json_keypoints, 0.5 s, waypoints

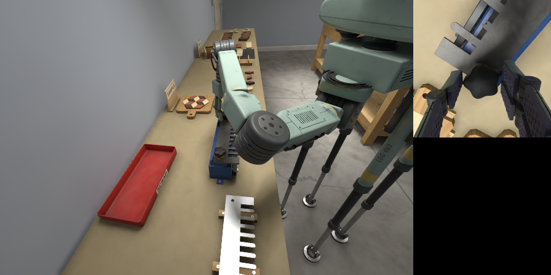R 498 -259 133, 0 0 -100, 100 9 0, 47. Base. Camera 776 344 565, -22 -73 -65, -93 36 -8
{"arm": {"points": [498.3, -258.6, 252.7, 464.5, -262.1, 132.8, 531.5, -256.1, 132.6]}, "base": [0.0, 0.0, 0.000]}

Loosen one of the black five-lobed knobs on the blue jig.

{"arm": {"points": [498.1, -258.7, 253.5, 484.8, -260.2, 133.6, 511.2, -258.2, 133.5]}}
